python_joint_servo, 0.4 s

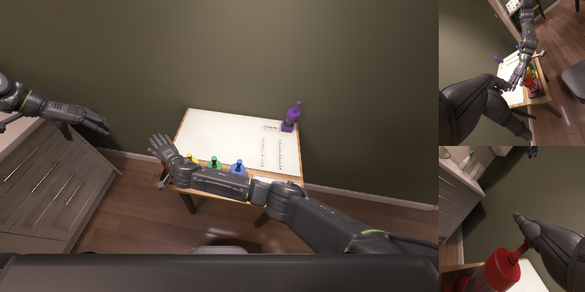R joints 36 -1 -78 81 -18 -44 61, 472 220 985, 37 29 -88, 69 54 48, 25, tips 47 87 63, 22 121 81, 4 129 85, -15 122 82, -33 104 71. L joints -49 98 42 96 130 -68 -73, 437 391 1167, 0 1 -100, -26 97 0, 81, tips 13 10 103, 18 -89 104, 3 -90 105, -11 -90 102, -24 -88 86. Torso joints 898. Base. Head 0 55. Camera 125 3 1558, 57 0 -82, 0 -100 0
right.servo_j([0.630, -0.024, -1.355, 1.411, -0.307, -0.769, 1.060])
right.gripper.move(0.025)
right.move_thumb(0.047, 0.087, 0.063)
right.move_index(0.022, 0.121, 0.081)
right.move_middle(0.004, 0.129, 0.085)
right.move_ring(-0.015, 0.122, 0.082)
right.move_little(-0.033, 0.104, 0.071)
left.servo_j([-0.853, 1.711, 0.732, 1.669, 2.264, -1.187, -1.279])
left.gripper.move(0.081)
left.move_thumb(0.013, 0.010, 0.103)
left.move_index(0.018, -0.089, 0.104)
left.move_middle(0.003, -0.090, 0.105)
left.move_ring(-0.011, -0.090, 0.102)
left.move_little(-0.024, -0.088, 0.086)
torso.move(0.898)
base.move(0.000, 0.000, 0.000)
head.move(0.000, 0.960)

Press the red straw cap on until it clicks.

right.servo_j([0.654, -0.031, -1.413, 1.344, -0.344, -0.734, 1.158])
right.move_index(0.022, 0.120, 0.081)
right.move_ring(-0.015, 0.121, 0.082)
right.move_little(-0.034, 0.104, 0.070)
left.servo_j([-0.858, 1.719, 0.731, 1.658, 2.272, -1.187, -1.286])
